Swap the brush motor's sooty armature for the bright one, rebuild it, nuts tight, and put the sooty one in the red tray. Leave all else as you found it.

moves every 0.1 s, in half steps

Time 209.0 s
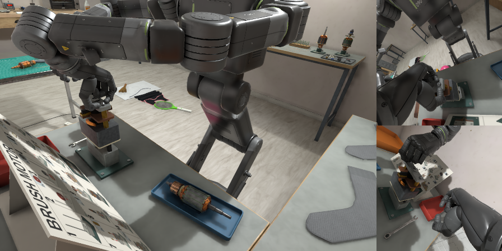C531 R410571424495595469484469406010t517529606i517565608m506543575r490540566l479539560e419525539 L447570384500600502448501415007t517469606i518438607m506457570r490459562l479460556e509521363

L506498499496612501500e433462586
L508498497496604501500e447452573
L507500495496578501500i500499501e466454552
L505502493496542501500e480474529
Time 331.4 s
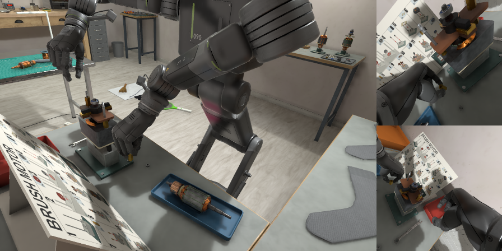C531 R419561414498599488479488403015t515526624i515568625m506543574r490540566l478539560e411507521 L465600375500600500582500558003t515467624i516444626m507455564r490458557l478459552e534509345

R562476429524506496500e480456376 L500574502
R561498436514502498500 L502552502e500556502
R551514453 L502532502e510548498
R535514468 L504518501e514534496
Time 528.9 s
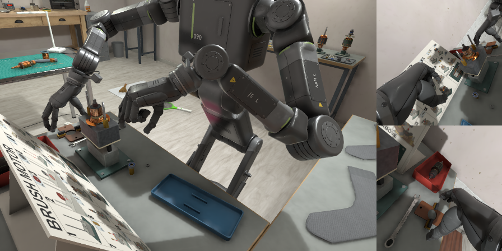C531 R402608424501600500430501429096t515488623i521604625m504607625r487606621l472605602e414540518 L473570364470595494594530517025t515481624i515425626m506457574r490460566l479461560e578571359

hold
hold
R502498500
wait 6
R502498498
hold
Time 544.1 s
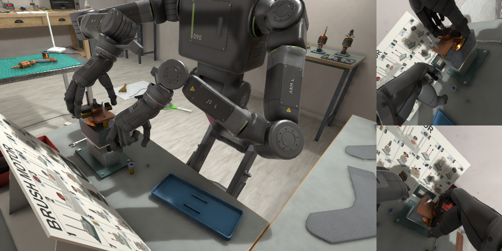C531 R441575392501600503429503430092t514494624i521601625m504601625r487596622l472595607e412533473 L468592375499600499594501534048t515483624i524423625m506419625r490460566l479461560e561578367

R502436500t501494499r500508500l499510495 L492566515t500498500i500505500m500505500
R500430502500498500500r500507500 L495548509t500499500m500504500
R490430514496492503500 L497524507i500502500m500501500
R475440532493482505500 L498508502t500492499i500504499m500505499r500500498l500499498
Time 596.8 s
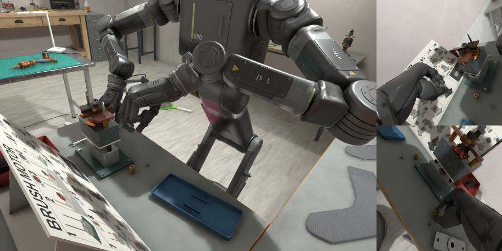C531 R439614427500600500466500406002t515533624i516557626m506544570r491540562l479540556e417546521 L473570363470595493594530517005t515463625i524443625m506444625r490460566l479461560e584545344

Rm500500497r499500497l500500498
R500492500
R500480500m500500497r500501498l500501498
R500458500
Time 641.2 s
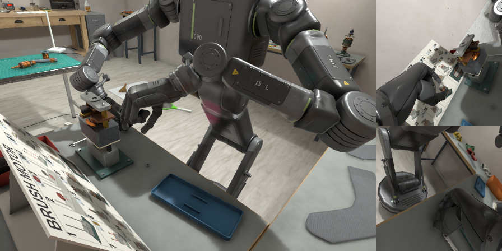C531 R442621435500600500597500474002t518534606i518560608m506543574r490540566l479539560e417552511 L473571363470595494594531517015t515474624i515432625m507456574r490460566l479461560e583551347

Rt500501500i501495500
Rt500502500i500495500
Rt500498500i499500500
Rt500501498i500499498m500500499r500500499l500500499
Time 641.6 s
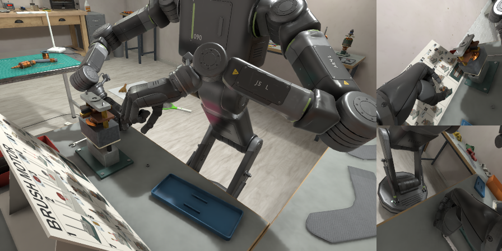C531 R442621435500600500597500474000t517534607i519556608m506543574r490540566l479539560e417552511 L473570363470595494594531517015t515474624i515432625m507456574r490460566l479461560e583551347

Rt501503498i501497498m500500497r500500497l501500497
Ri501496498
Rm500500497r500500497
Rt500503499m500500497r500500497l500500497
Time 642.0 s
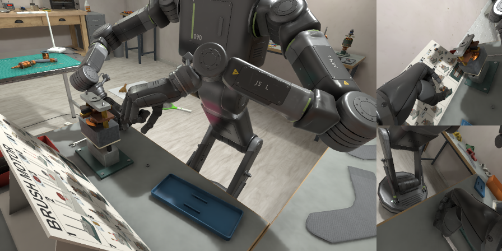C531 R442621435500600500597500474000t518534606i519555607m507543571r490540563l479539557e417552511 L473571363470595494594531517015t515474624i515432625m507456574r490460566l479461560e583551347

Rm500500497
Rm500500497r500500497
R502498502m500500497r500501497l500501498
R502488502
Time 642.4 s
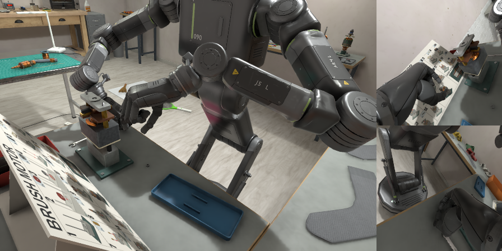C531 R442621435500600500597500474000t518534606i519555607m507544567r490540560l479540554e417552511 L473571363470595494594531517015t515474624i515432625m507456574r490460566l479461560e583551347

R502472500m500501498l500501498
R500446500
R500424500t500504498i500496498m500501498r500501499l500501499
R500402500
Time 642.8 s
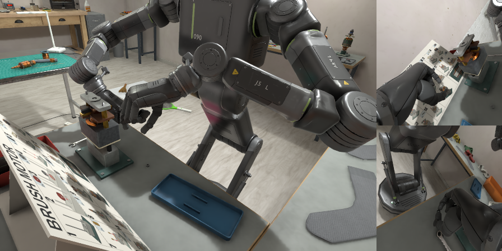C531 R442612435499600500597500474000t518534606i519555607m507545565r490541558l478541552e416549512 L473571363470595494594531517015t515474624i515432625m507456574r490460566l479461560e583551347

R502388500
R502382500e483454505
R502384500e484454501
R500386500e486458498
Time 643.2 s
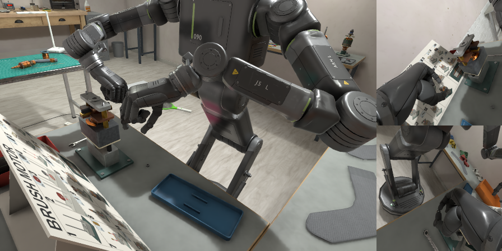C531 R442593435499600500597501474001t518534606i519555607m507545564r490542558l478541552e413541513 L473570363470595494594531517015t515474624i515432625m507456574r490460566l479461560e583551347

R500390500e487462494
R499394494
R497400484
R492418461
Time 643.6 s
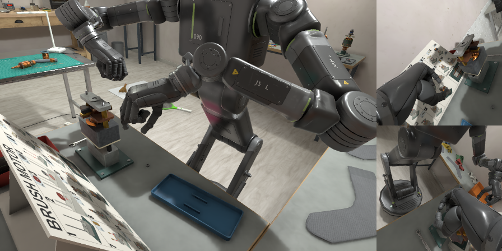C531 R442569433499600500597500474001t518534606i519555607m507545564r490542558l478541552e410534511 L473571363470595494594531517015t515474624i515432625m507456574r490460566l479461560e583551347

R484442440
R480468422
R477488417
R477498417
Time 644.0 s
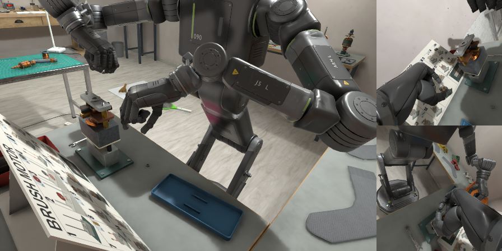C531 R438561420500600500597500474001t518534606i519555607m507545564r490542558l478541552e409533496 L473571363470595494594531517015t515474624i515432625m507456574r490460566l479461560e583551347

R479500418e504492422
R479500418
R480502424
R485516446
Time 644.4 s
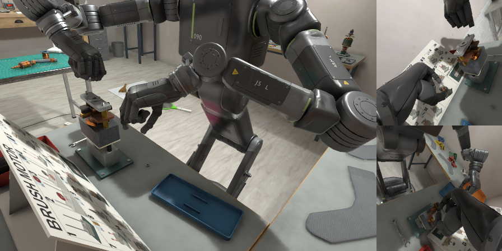C531 R434562405500600501597500474001t518534606i519555607m507545564r490542558l478541552e410532480 L473571363470595494594531517015t515474624i515432625m507456574r490460566l479461560e583551347

R494528473
R497524492
hold
R500500502
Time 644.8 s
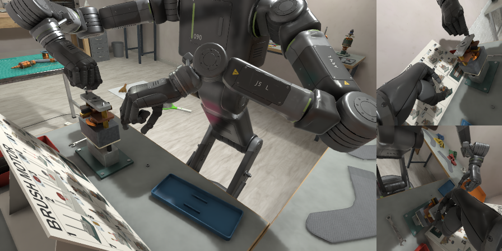C531 R433566400500600501597500475001t518534606i519555607m507545564r490542558l478541552e411533477 L473571363470595494594531517015t515474624i515432625m507456574r490460566l479461560e583551347

hold
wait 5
R501496504
hold
hold
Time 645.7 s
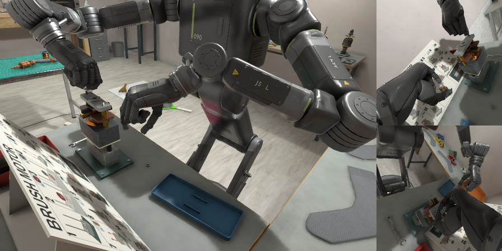C531 R433566400500600500597500474001t518534606i519555607m507545564r490542558l478541552e411533477 L473571363470595494594531517015t515474624i515432625m507456574r490460566l479461560e583551347

hold
R503500504
R501504504
R501506504
R500504502
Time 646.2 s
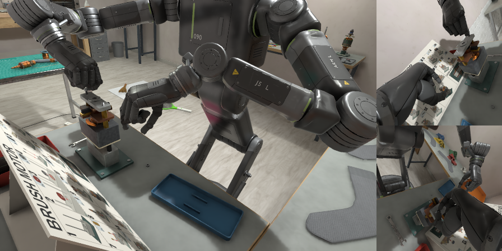C531 R433567400500600500597500474001t518534606i519555607m507545564r490542558l478541552e411534477 L473571363470595494594531517015t515474624i515432625m507456574r490460566l479461560e583551347

R502504502
R502504502500502500500
R500504502500514500500
R500504502500530500500
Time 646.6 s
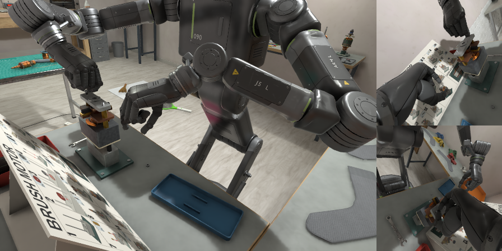C531 R433568400500600500596500472001t517534606i519555607m507545564r490542558l478541552e411534478 L473571363470595494594531517015t515474624i515432625m507456574r490460566l479461560e583551347

R500504502500540500500
R500502502498542500500
R500500502498542500500
R498500502500540500500
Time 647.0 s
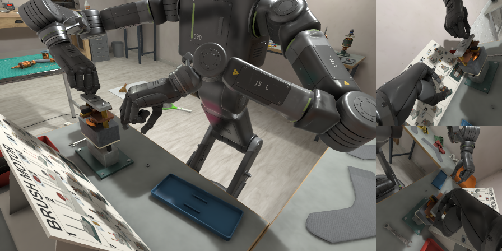C531 R432569400499600500585500447001t517534606i519555608m507545564r490542558l478541552e410536485 L473571363470595494594531517015t515474624i515432625m507456574r490460566l479461560e583551347

R498498502500540498500e495496533
R498498500500540500500
R498498502498542500500
R498498502498538500500
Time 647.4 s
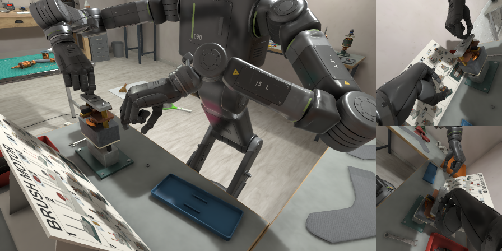C531 R432569400500600500567500426001t517535606i519555608m507545564r490542558l478541552e409535491 L473571363470595494594531517015t515474624i515432625m507456574r490460566l479461560e583551347

R498498502500526500500
hold
R500498502500502500500
hold
hold
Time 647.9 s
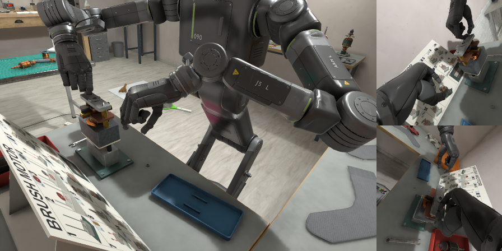C531 R432569400500600500558500418001t517535606i519555608m507545564r490542558l478541552e409535493 L473571363470595494594531517015t515474624i515432625m507456574r490460566l479461560e583551347

R498500502500538500500t501506497i501494497r499501499
R499500504500578500500m500500499l500500499
R499500506500602500500e503508530
R499500506500606500500t500506497r500501499
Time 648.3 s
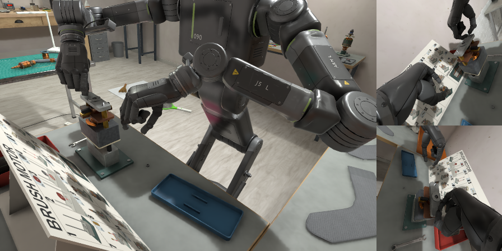C531 R432569400500600500521501402000t518535606i519556608m507545563r490542557l478541552e409535498 L473571363470595494594531517015t515474624i515432625m507456574r490460566l479461560e583551347

R499500506500610500500
R501500506500612500500
R501500506500614500500
R501500506500614500500e511512415
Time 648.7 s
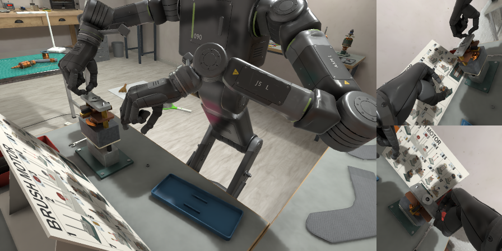C531 R431569400500600500457500410000t518535606i519556608m507545563r490543556l478541551e410538491 L473571363470595494594531517015t515474624i515432625m507456574r490460566l479461560e583551347

R503500506500616500500e515504400
R503500506502616500500e514476395
R505500505502612500500e508432399
R507500505502604500500e506382408
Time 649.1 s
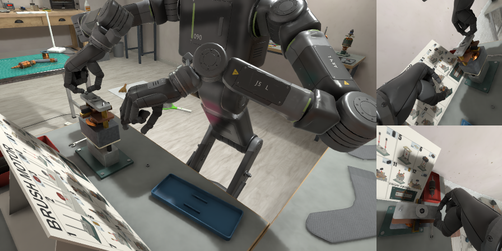C531 R431569401501600500404501473000t518535606i519556608m507545563r490543556l478541551e412534473 L473571363470595494594531517015t515474624i515432625m507456574r490460566l479461560e583551347

R505498505502604500500e516366410
R505498505502608500500e528378419
R505498505502614500500e538404421
R507498503502614500500e542420435
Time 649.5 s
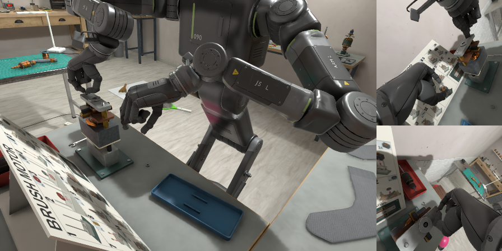C531 R432569401500600500410500544000t518535606i519556608m507545563r490543556l478541551e417511457 L473570363470595494594531517015t515474624i515432625m507456574r490460566l479461560e583551347

R505498503502594500500e537442450
R505498503500556500500
hold
R503498504t500505498i501492496
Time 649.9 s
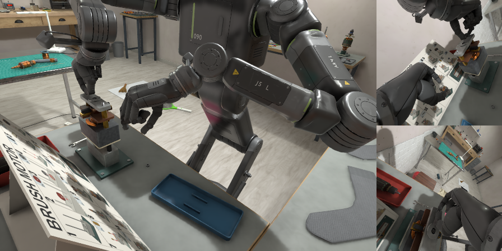C531 R432569401500600500437500578000t518535606i519556608m507545563r490543556l478541551e421503451 L473571363470595494594531517015t515474624i515432625m507456574r490460566l479461560e583551347

hold
Rt500504498i501494497
R502496502t500502499i501498499e502492500
R502494502t500500499i500501500e504484499
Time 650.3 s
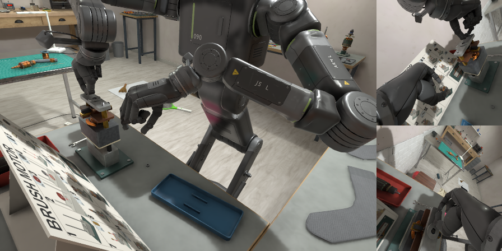C531 R432569401500600500437500578000t518535606i519556608m507545563r490543556l478541551e422503451 L473571363470595494594531517015t515474624i515432625m507456574r490460566l479461560e584551347

R502492502t500499500i500502500e504484499
R502494502500494500500t500497500i499503500
R498498502500462500500t500495501i499506500m500500502r500499501l500499501
R496498503500422500500i499506499m500499506r500500503l501499504
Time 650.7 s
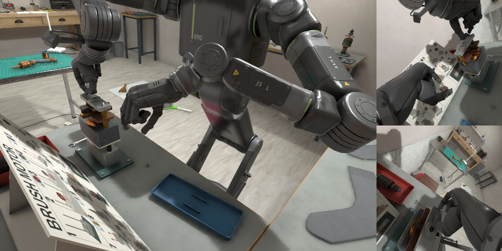C531 R433568401500600500426500567006t518532606i518560608m507545564r490542557l478541552e422500452 L473571363470595494594531517015t515474624i515432625m507456574r490460566l479461560e583552347

R495498505500396500500t500498500m500500506r500498506l500499503e477470548
R497498505500388500500m500500506r500499503l501499506
R496496503498388500500m500500505r500497504
R498498500500388500500m500499504r500498503l501499504e468484580
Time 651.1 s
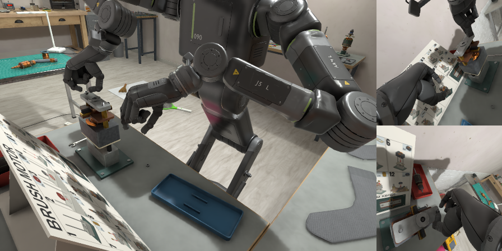C531 R432568401500600500400500508008t518531606i518563607m507544571r490541562l478539557e417496462 L473570363470595494594531517015t515474624i515432625m507456574r490460566l479461560e583551347

R498498500500386500500m500499503r500499503l500500502
R498498500500386500500r500500502e469498600
R500498500498388500500
R500498500498388500500r500501502e480504602
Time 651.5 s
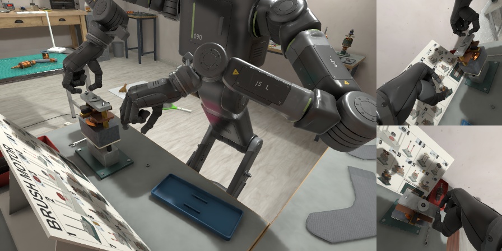C531 R432568401500600501429500430008t518531606i518563607m507543574r490540565l478539559e411495481 L473571363470595494594531517015t515474624i515432625m507456574r490460566l479461560e583551347

R500498500500396500500
R498496500500404500500
R500498498500412498500
R500498498500422498500
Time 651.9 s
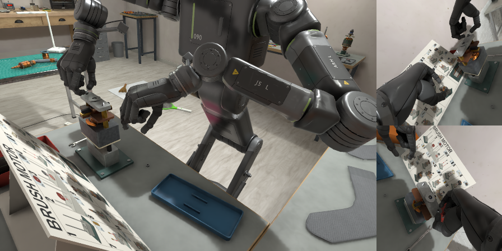C531 R432568400500600501486501401008t518531606i518563607m507543574r490540566l478539559e409496494 L473571363470595494594531517015t515474624i515432625m507456574r490460566l479461560e583551347

R500496498498430498500
R502496498498432500500
R502498498498428500500e490546504
R504498499500428500500e487576496
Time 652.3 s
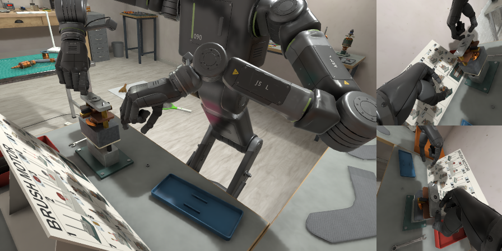C531 R432568400500600500531500405008t518531606i518563607m507543574r490540566l478539559e408499496 L473570363470595494594531517015t515474624i515432625m507456574r490460566l479461560e583551347

R502500502500424500500e490590487 Le500500500
R502500502500412500500
R504500501500396500500
R506498501500388500500
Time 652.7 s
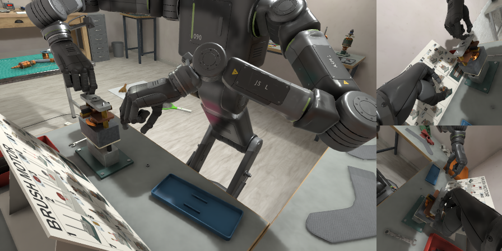C531 R432568400500600501574501433008t518531606i518563607m507543574r490540566l478539559e407513490 L473571363470595494594531517015t515474624i515432625m507456574r490460566l479461560e583551347

R508498501500386500500
R506498501500386500500
R505498503500392500500e527502401
R503502504500428500500
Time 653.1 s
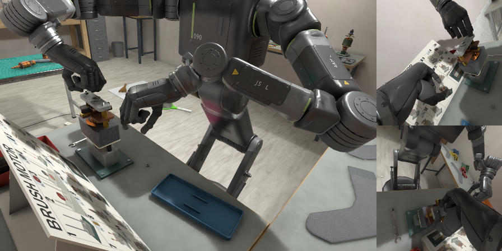C531 R433568400501600500600499509008t518531606i518563607m507543574r490540566l478539559e411517472 L473570363470595494594531517015t515474624i515432625m507456574r490460566l479461560e583551347

R503504504
R501506504500494502500
hold
hold
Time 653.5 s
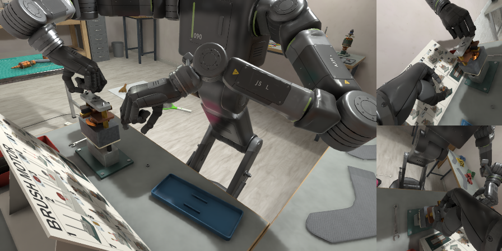C531 R433569400500600500599500516008t518531606i518563607m507543574r490540566l478539559e412517468 L473571363470595494594531517015t515474624i515432625m507456574r490460566l479461560e584551347

hold
hold
Rt500505500i501495500
hold
hold
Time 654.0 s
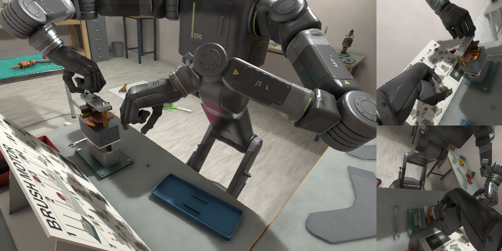C531 R433569400500600500599500516003t518533606i518560608m507543574r490540566l478539559e412517468 L473571363470595494594531517015t515474624i515432625m507456574r490460566l479461560e584551347

Rt500497500i500495500
Rt500497500
Ri500495500
Ri501495500
Rt500501500i500499500
Rt500503499i500498498m500501499r500500499l501500499
